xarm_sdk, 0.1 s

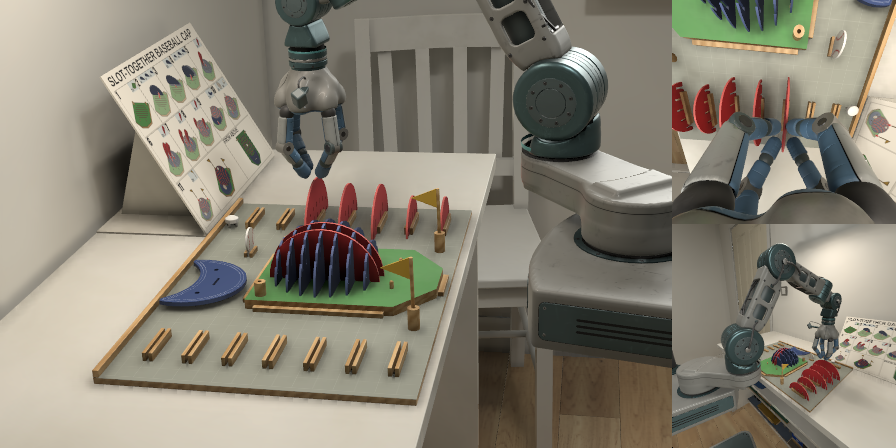R 579 -109 873, 0 0 -100, 88 -48 0, 18, tips 0 -18 157, 18 0 157, 0 19 157, -18 0 158. Base. Camera -162 1407 1426, 39 -84 -36, -91 -41 -5
arm.set_servo_cartesian([579.2, -109.4, 872.6, -180.0, -0.2, 61.5])
arm.set_gripper_position(95)
arm.move_thumb(0.0, -18.4, 157.2)
arm.move_index(17.9, 0.0, 157.5)
arm.move_middle(0.0, 18.5, 157.2)
arm.move_ring(-18.1, 0.0, 157.6)
base.move(0.0, 0.0, 0.0)

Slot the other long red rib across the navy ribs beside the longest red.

arm.set_servo_cartesian([583.7, -117.8, 869.1, -179.9, -0.2, 56.8])
arm.set_gripper_position(96)
arm.move_thumb(0.0, -18.5, 157.2)
arm.move_index(18.3, 0.0, 157.6)
arm.move_middle(0.0, 18.7, 157.1)
arm.move_ring(-18.2, 0.0, 157.7)
